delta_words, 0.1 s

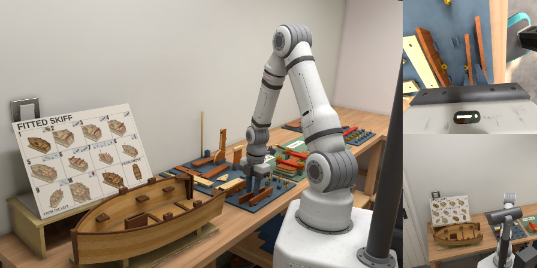R 216 656 1365, -1 100 0, 68 1 -73, 24. Camera 698, 1 30 95, 100 -4 0

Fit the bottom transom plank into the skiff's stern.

R right 0 tipaway 0 close 24
